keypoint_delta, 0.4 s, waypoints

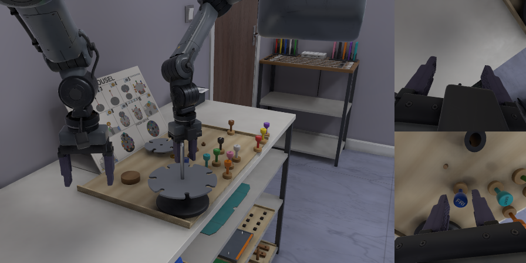R -36 531 1070, 0 100 0, 86 0 51, 41. L -240 419 736, 0 100 0, 100 0 7, 82. Base. Camera 1420, 0 38 92, 100 0 0

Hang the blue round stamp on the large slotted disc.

R501503500533500521464500480 L500500500500500500500500501 B500500500
